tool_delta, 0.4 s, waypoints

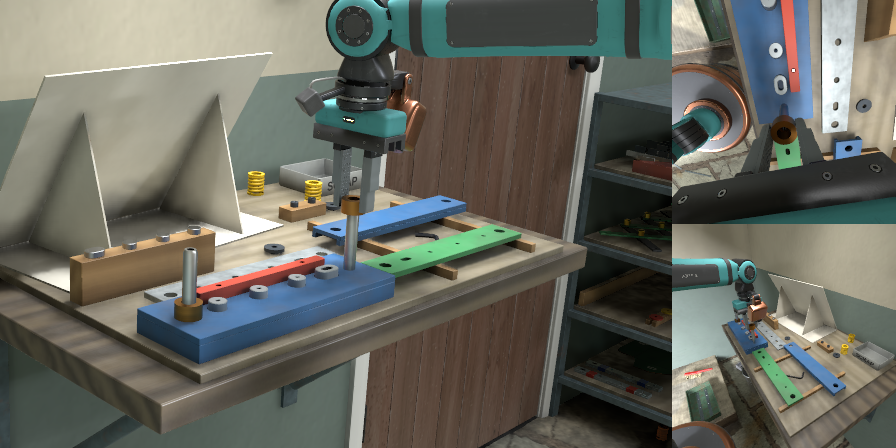R 48 357 1281, 0 100 0, -80 0 60, 30. Base. Camera 493, 2 29 96, 100 -7 0

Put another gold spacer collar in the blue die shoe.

R500501556500500500471 B500500500
